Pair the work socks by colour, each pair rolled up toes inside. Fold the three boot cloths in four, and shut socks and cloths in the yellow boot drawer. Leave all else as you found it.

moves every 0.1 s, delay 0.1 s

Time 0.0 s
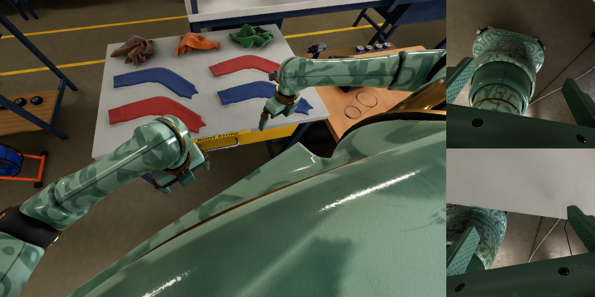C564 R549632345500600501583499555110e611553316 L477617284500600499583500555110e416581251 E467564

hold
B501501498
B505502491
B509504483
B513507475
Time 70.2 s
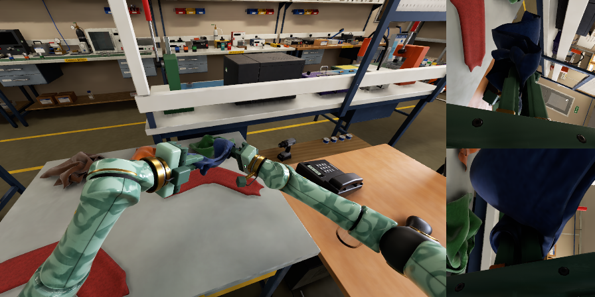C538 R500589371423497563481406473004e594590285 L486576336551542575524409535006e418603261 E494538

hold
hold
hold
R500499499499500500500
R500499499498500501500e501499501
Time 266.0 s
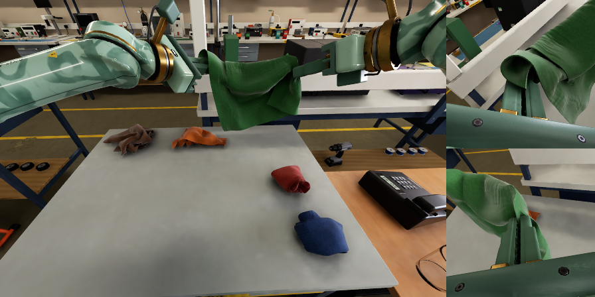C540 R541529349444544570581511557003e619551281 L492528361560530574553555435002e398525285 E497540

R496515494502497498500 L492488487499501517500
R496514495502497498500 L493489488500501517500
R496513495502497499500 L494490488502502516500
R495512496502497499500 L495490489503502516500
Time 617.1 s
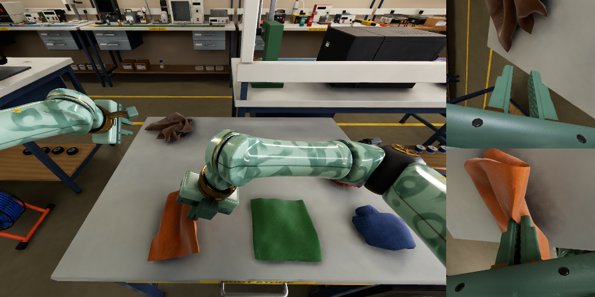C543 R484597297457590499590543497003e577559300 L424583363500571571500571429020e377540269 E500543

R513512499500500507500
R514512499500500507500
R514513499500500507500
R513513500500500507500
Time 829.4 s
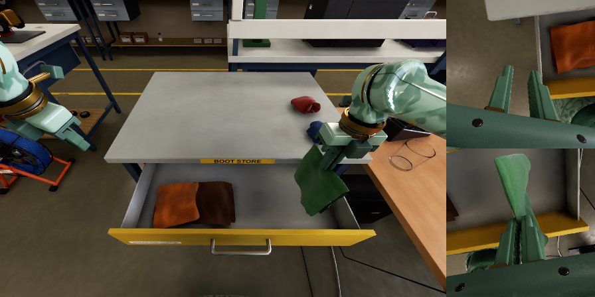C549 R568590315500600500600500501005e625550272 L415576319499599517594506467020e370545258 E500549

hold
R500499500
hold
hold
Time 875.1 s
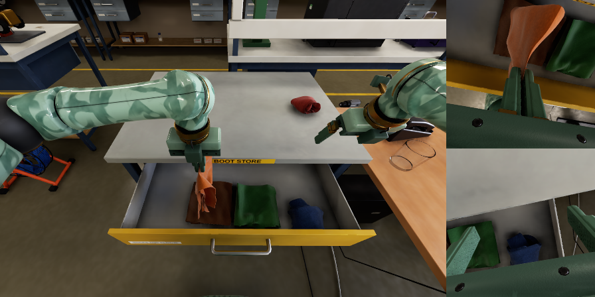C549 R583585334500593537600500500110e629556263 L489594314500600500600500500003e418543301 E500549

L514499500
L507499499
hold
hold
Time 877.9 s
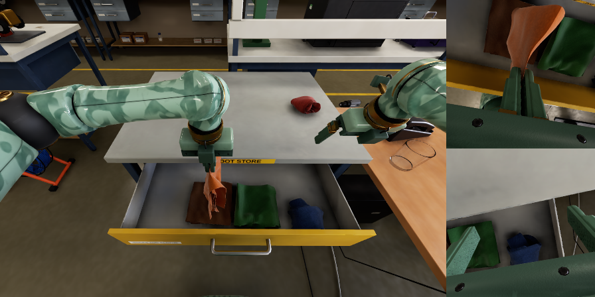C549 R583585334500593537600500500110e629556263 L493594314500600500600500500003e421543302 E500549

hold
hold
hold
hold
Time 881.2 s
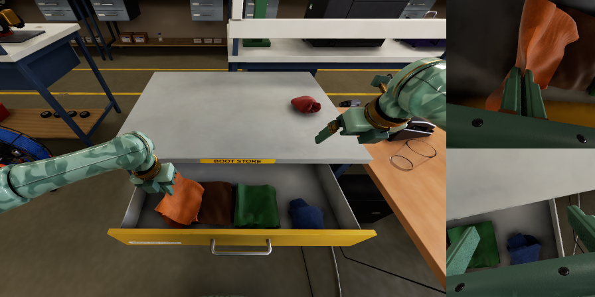C549 R583585334500593537600500500110e630556263 L456629314517599500599483501003e387567274 E500549

L486513500500500503500
L485514500500500504500
L484514499500499504500
L484514499500499504500
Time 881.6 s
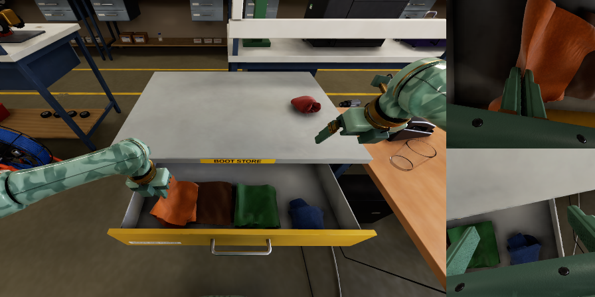C549 R583585334500593537600500500110e629556263 L451635314513599500599487501003e386568272 E500549

L484513499500500505500
L484512500500500505500
L487508500500500503500
L491504499500500502500
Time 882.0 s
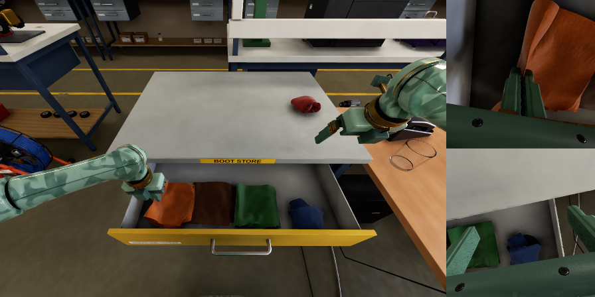C549 R583585334500593537600500500110e630556263 L444640314506600499600494501003e385569270 E500549

L495502499
hold
hold
hold
L500499500500500500521
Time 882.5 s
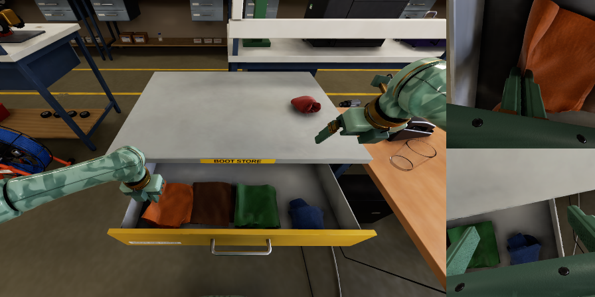C549 R583585334500593537600500500110e630556263 L442641313505600499600495501003e385569269 E500549

hold
hold
hold
hold
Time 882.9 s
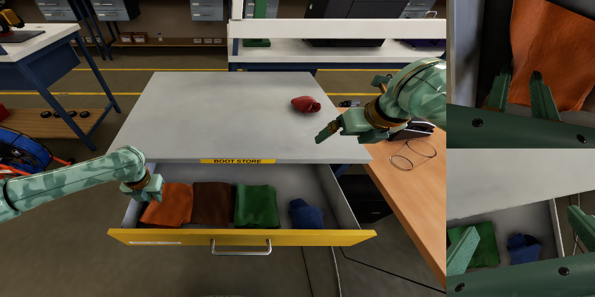C549 R583585334500593537600500500110e630556263 L442641314505600499600495501024e385569270 E500549

hold
hold
L500495500
L500489500501501500500
L500483500
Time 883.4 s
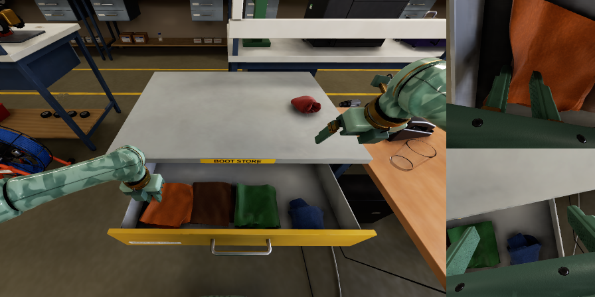C549 R583585334500593537600500500110e630556263 L442640314505600500600495501024e384568270 E500549

L501479499
L501478500
L500478500500500499500
L500478499500501500500
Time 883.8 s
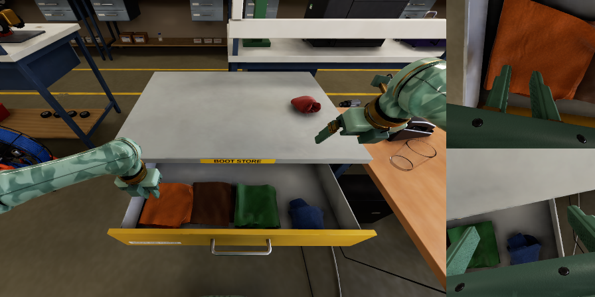C549 R583585334500593537600500500110e630556263 L442631314505600501600495500024e382564270 E500549

L500478499500503500500
L500478500500508501500
L498478500500513502500
L498478500500515502500
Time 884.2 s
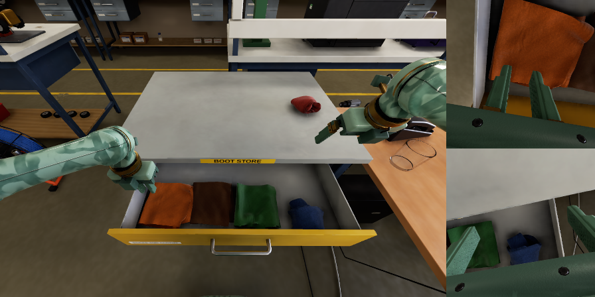C549 R583585334500593537600500500110e630556263 L442622314504600500600496492024e381560271 E500549

L497478501500515501500
L497478501500514501500
L496478501500515502500
L496479501500515502500
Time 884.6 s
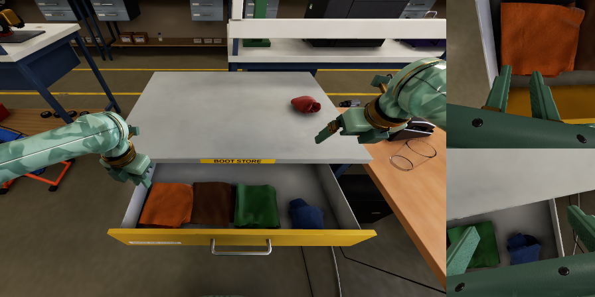C549 R583585334500593537600500500110e630556263 L441613314503600500596497473024e381556272 E500549

L495480502500514502500
L496483502501511501500
L497489501500508501500
L498494500
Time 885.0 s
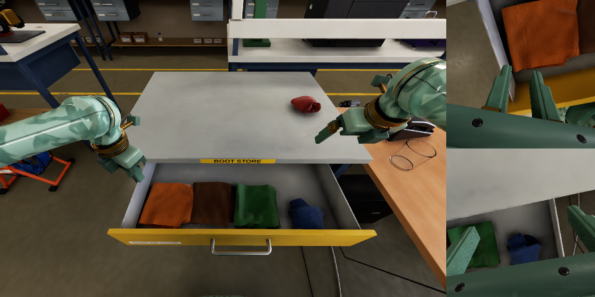C549 R583585334500593537600500500110e630556263 L439605315501600501588500453024e380552272 E500549

hold
hold
hold
B500499504
B499498515
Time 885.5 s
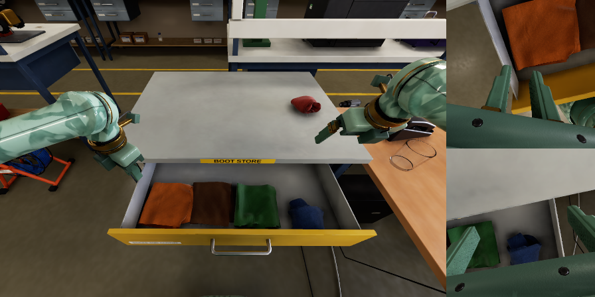C549 R583585334500593537600500500110e629556263 L439603315500600500587500450024e380551272 E500549

B499496531
B499493546
B498491557
B497490565
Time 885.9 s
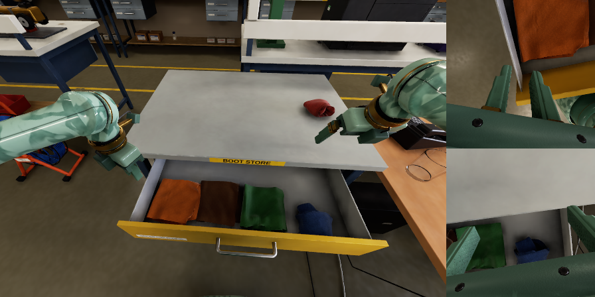C549 R583585334500593537600500500110e629556266 L439603315500600500587500451024e379551270 E500549

B498490568
B498490567
B498490561
B498492552
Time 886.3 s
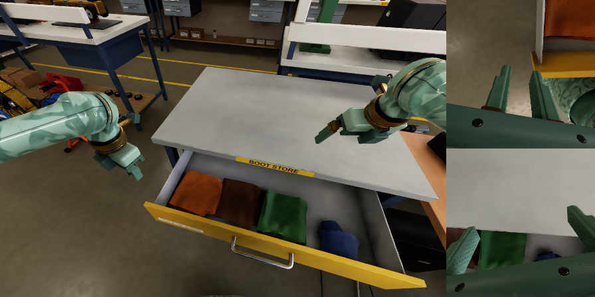C549 R583585334500593537600500500110e629556265 L439604315500600500587500451024e379551270 E500549

B498494538
B499497522
hold
hold
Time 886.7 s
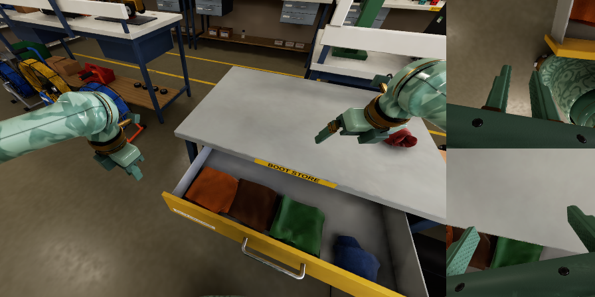C549 R583585334500593537600500500110e630556263 L439603315500600500587500451024e380551273 E500549

hold
hold
E493500
E471500
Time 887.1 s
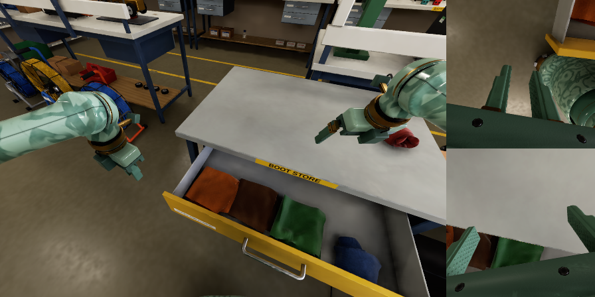C549 R582585334500593537600500501110e630556263 L438603315500600500587500451024e380551273 E500549

E439500
E411500
E399500
E407500
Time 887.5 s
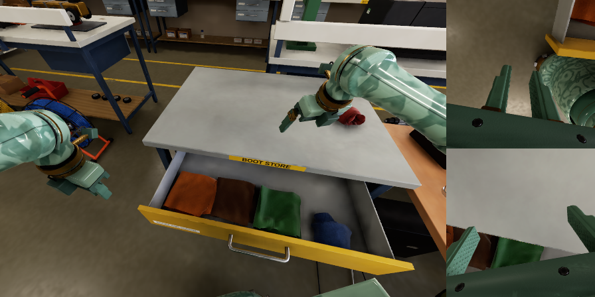C549 R553585352490593536596500527110e617556295 L419603296500600500597500475024e373551239 E485549

E435500
hold
hold
hold
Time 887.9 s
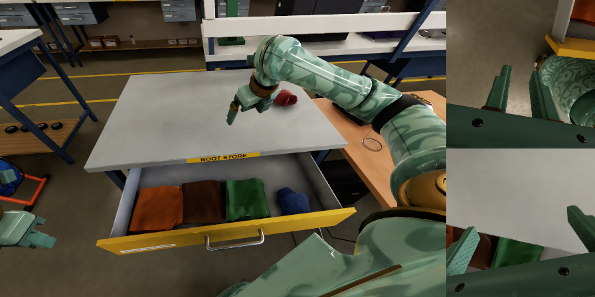C549 R517585361480593532585500552110e594556324 L404603270500600500600500503024e376551204 E469549

hold
hold
hold
R509499505501500500500
R520499512502500501500
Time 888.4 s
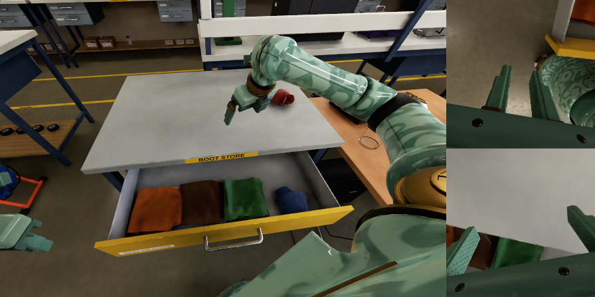C549 R517585361480593532585500553110e594556325 L404603270500600500600500503024e376551203 E469549

R529500519502500502500
R535500525503500502500
R537501528503500502500
R537501530503500502500
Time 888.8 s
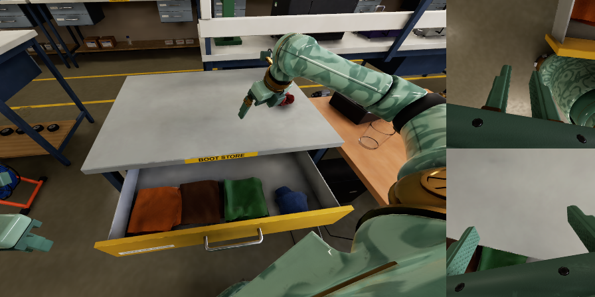C549 R530585371478591535585500553110e603552319 L404603270500600500600500503024e376551203 E469549

R536501531503500502500
R535501531504500502500
R534501533504501503500
R533502533504501503500
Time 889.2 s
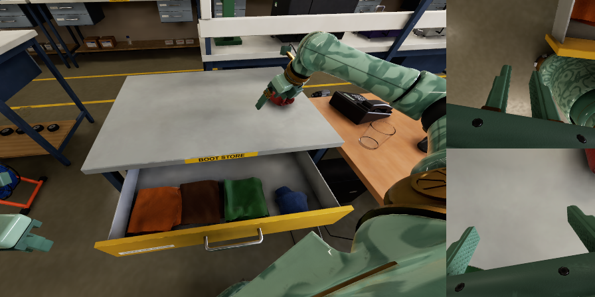C549 R547586386474588539585501553110e611547313 L404603270500600500600500503024e376551203 E469549

R532503534504500502500
R530503535504500501500
R528505537504500501500
R526506538504500502500
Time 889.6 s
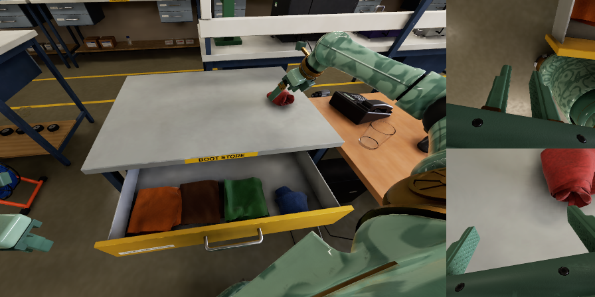C549 R559587400472586543585501553110e611548313 L404603270500600500600500503024e376551203 E469549

R525507539504500502500
R523508538504500501500
R517508531503500501500
R510505521503500500500
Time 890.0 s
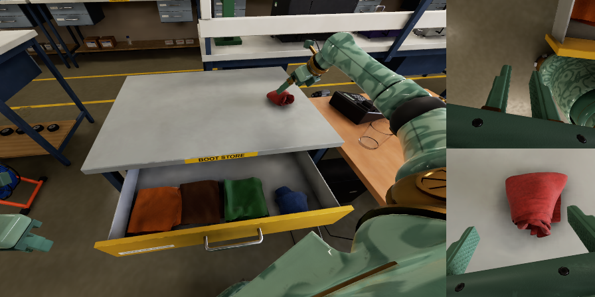C549 R570591417469583547584501554110e600555321 L404603270500600500600500503024e376551203 E469549

R504502511
hold
R499499500
hold
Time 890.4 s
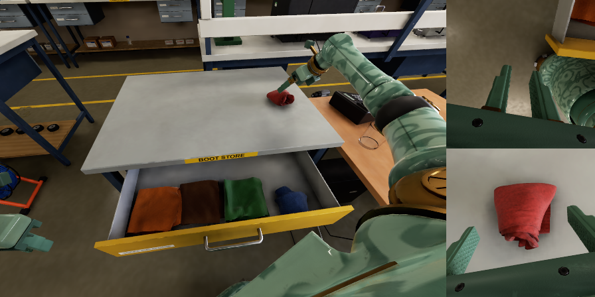C549 R572592420469582548584500554110e598556322 L404603270500600500600500503024e376551203 E469549

hold
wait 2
R499499500
hold
hold
